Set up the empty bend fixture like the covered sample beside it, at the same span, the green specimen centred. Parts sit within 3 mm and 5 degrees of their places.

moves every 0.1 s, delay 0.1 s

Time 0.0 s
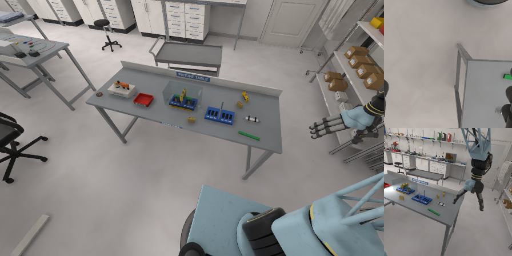C554 R678644345500600500405500531152t500408676i530590678m500590678r470590678e615514270

hold
B505500500
B516500500
B532500500
B546500500
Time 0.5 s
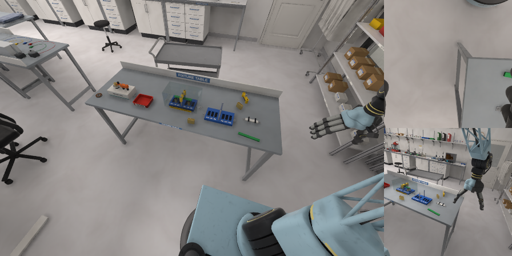C553 R678643345500600500405500531152t500408676i530590678m500590678r470590678e615514271

B555500500
B559500500
B558500499
B551500499
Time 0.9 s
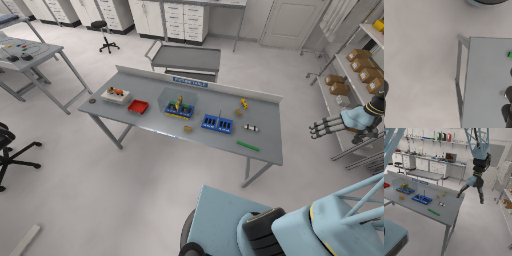C554 R678644345500600500405500531152t500408676i530590678m500590678r470590678e614514270

B538500500
B523500500
hold
hold
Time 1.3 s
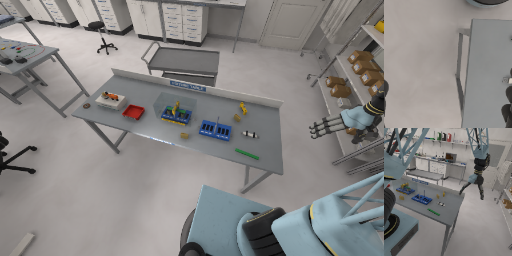C554 R678644345500600500405500531152t500408676i530590678m500590678r470590678e615514270

hold
hold
hold
R500498500
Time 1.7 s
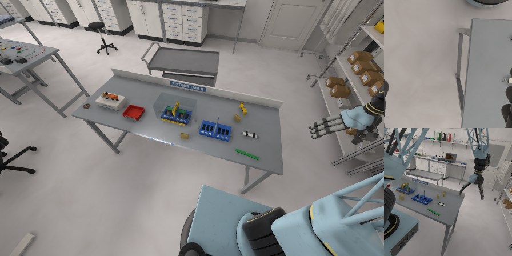C554 R678644345500600500405500531152t500408676i530590678m500590678r470590678e615514270

R500492499e500492500
R500483500e500483500
R500475500e499477500
R500473500e498477499
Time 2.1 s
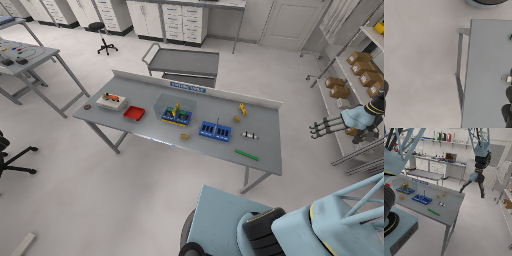C554 R678643345500600500405500531152t500408676i530590678m500590678r470590678e614514270

R500475500e499478499
R500479500e501479500
R500487500e503481502
R500495500
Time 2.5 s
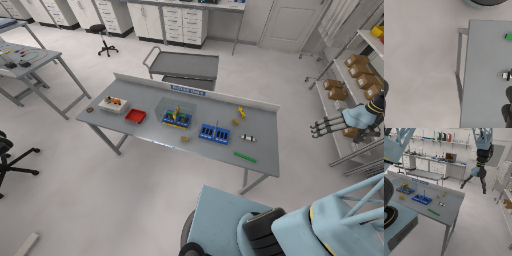C554 R678643345500600500405500531152t500408676i530590678m500590678r470590678e614514270

hold
hold
hold
hold
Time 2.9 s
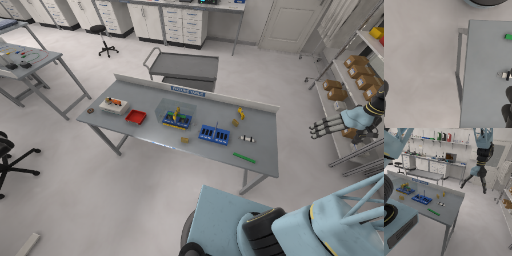C554 R678644345500600500405500531152t500408676i530590678m500590678r470590678e615514270

Ri500502499r500502499
Ri500509496r500509496
Ri500517491r500517491
Ri500522488r500522488
Ri500519488r500519488
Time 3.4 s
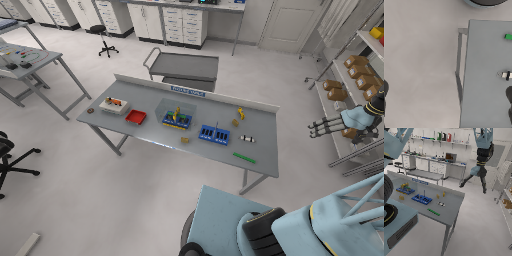C554 R678644345500600500405500531152t500408676i530606670m500590678r470606670e615514270

Ri500516489r500516489
Ri500512490r500512490
hold
hold
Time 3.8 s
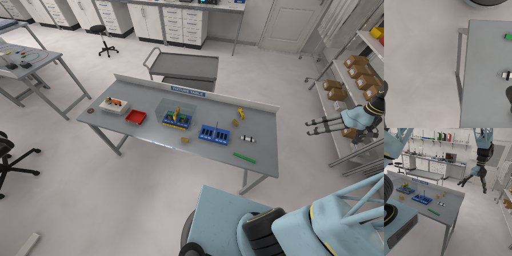C554 R678644345500600500405500531152t500407676i530623658m500590678r470623658e615514270

R493505507500502500500t500503500i500502499m500498500r500502499
R485511515500503500500t500506500m500494500
R475519525500505500500t500509500m500491500
R468524532500507500500t500510500m500490500
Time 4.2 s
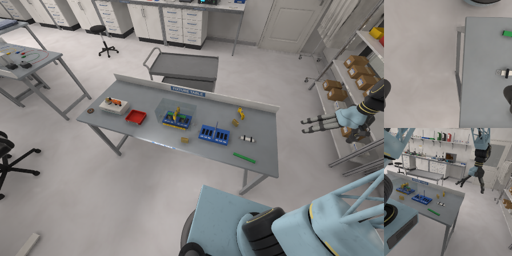C554 R674647349500600500406500534150t500412676i530625656m500585679r470625656e615515272

R463527537500508500500t500510499m500490499
R462528539500508500500t500508499m500490499
R461530540500508501500t500507500m500490500
R461530539501508501500t500506500m500490500
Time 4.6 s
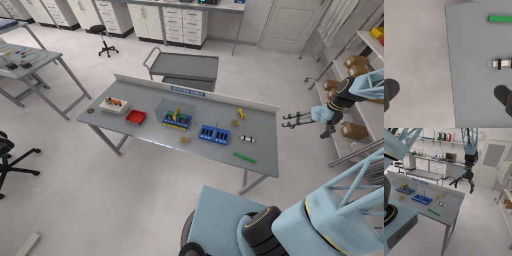C554 R658660366500600499411500546123t500424676i530625657m500570678r470625657e615520286

R461530540501508500500t500507500m500489500
R461529539501508500500t500507500m500489500
R461529540501508500500t500508500m500489500
R461530540501508500500t500508500m500489500
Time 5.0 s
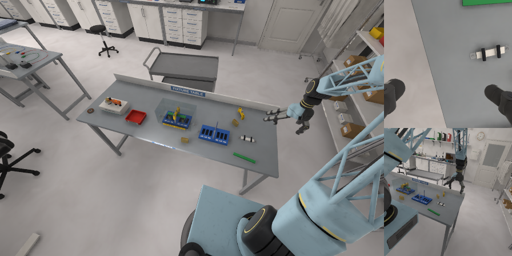C554 R642672383499600500417499556102t500432676i530625657m500557678r470625657e613526301

R461530539501508500500t500509500m500495500
R461529540501508500500t500509500m500495500
R461529539501508501500t500509500
R461529539501508500500t500509500
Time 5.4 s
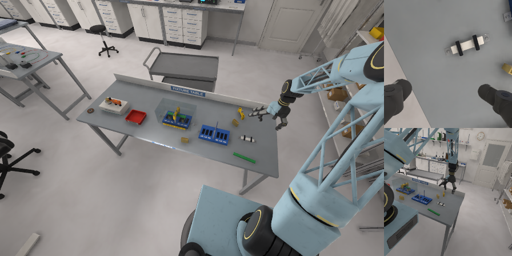C554 R628683397499600500424499565087t500440676i530625657m500550678r470625657e610533314

R461530539501508500500t500499500m500496500
R461530540501508500500t500505499i500496503m500485498r500496503
R461530540501508500500t500501499i500499500m500500501r500499500
R461529539501508500500t500504500i500501499m500504501r500501499
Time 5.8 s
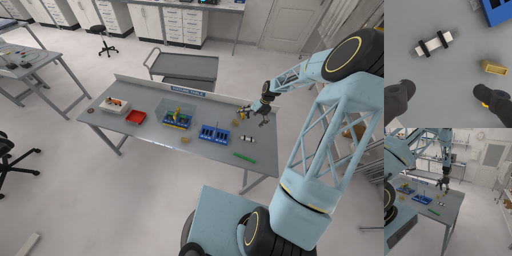C554 R609697416499600501433499574072t500446676i530622659m500541677r470622659e601546334

R461529539501508500500t500503500m500507501
R462530538501508500500
R467532535501507500500
R472532529501506500500
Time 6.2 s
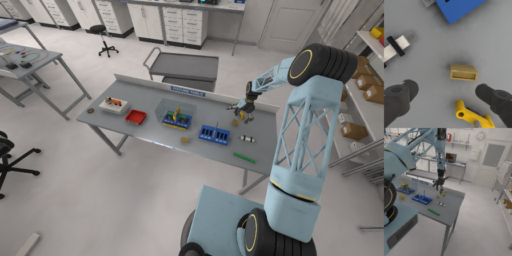C554 R594709431499600501442499582076t500449676i530625657m500548678r470625657e591560347

R483528517
R494523507
R501513501
hold
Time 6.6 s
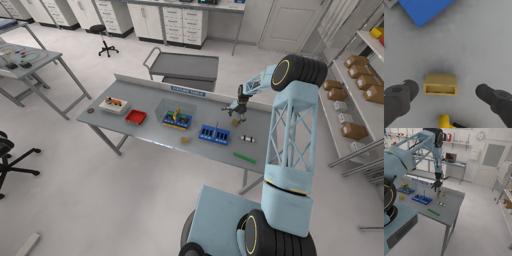C554 R589719436499600501445498583076t500449676i530625657m500548678r470625657e588569353

R500500499
hold
R502501500500501500500
R508504501501501501500
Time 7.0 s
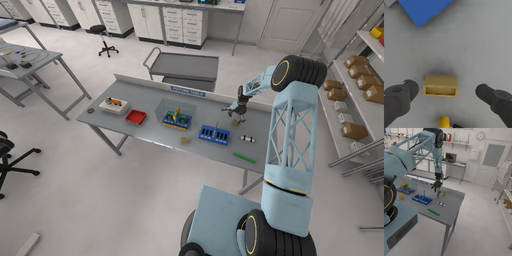C554 R590719436499600502445498583076t500449676i530625657m500548678r470625657e588568353

R514509501501502501500
R514517500
R508523500
R502523500
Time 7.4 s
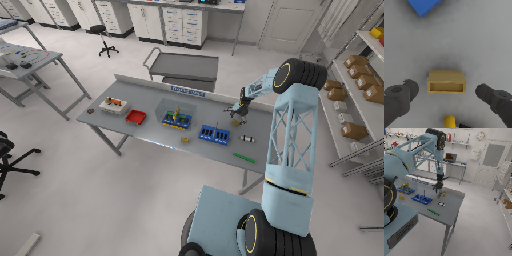C554 R594725436498600502446497584076t500449676i530625657m500548678r470625657e591573355

R501519500
R501510500
R500504500
hold
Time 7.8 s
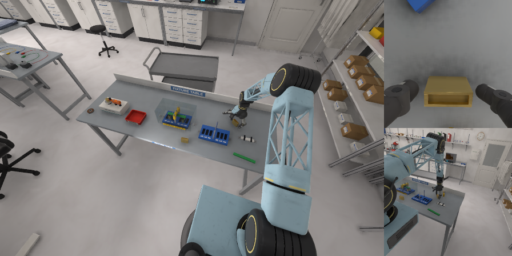C554 R595731436498600502446497584076t500449676i530625657m500548678r470625657e592577356

hold
Rt500504498m500496496
Rt500505496m500495494
Rt500505495m500495493
Rt500505493m500496493
Rt500505492m500496492
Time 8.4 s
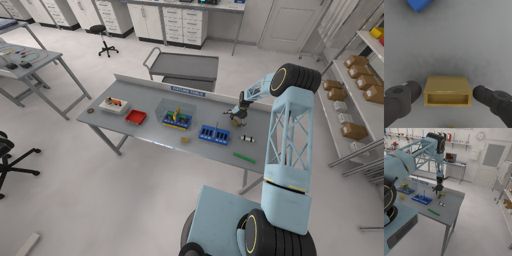C554 R595731436498600503446497584065t500454673i530625657m500542673r470625657e592577356

Rt500505493m500496493
Rt500503494m500496492
Rt500502496m500495495
Rt500502501i500499501m500496500r500499501
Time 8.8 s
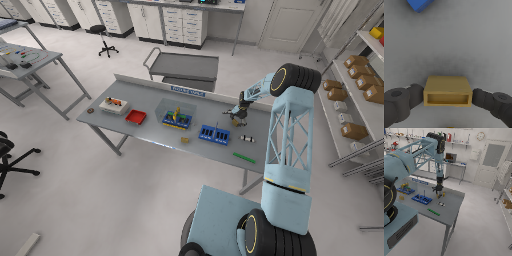C554 R595731436498600503446497584053t500460663i530625657m500537662r470625657e592577356

Rt500506504i500494505m500488499r500494505
Rt500513502i500493506m500479495r500493506
Rt500515500i500492506m500477493r500492506
R500495499t500515497i500492506m500477488r500492506
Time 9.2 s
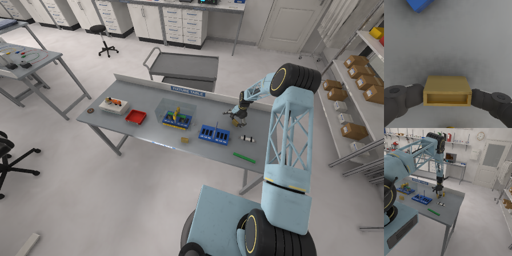C554 R595730436498600502446497584050t500461666i530619661m500534663r470619662e592577356

R500485500t500516492i500492506r500492506
R498470499500501500500i500492505r500492505
R494454498500502500500t500518491i500492505m500480491r500492505
R486445495500506501500i500492505m500481492r500492505
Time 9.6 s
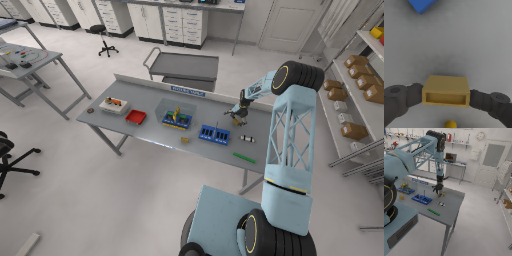C554 R594722436498600502447497585049t500460666i530609669m500533661r470609669e590569352

R477445491499510501500i500492505r500492505
R466451487498514502500t500517493i500492505r500492505
R456460483497517502500
R450470480496520503500
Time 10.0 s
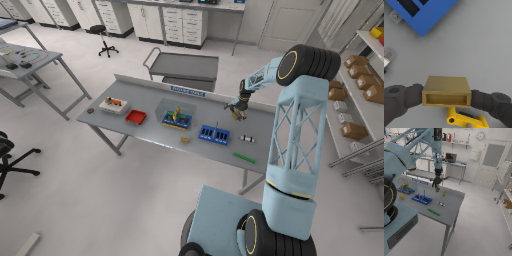C554 R583702432497600502461497592049t500461664i530600674m500534661r470600674e582553345

R447477479496522503500
R446481478497523504500
R445482478498523504500
R445482477498523504500
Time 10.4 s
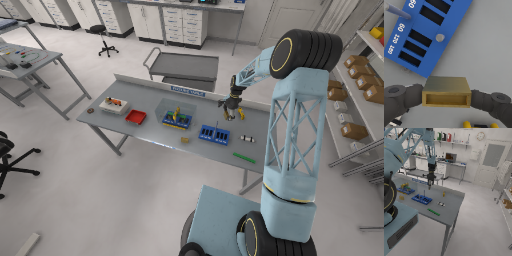C554 R561693423492600500492499600050t500461664i530598676m500534661r470598676e569543339

R445484477498523504500
R449495479498520504500
R459513483499517503500
R473525489500511502500
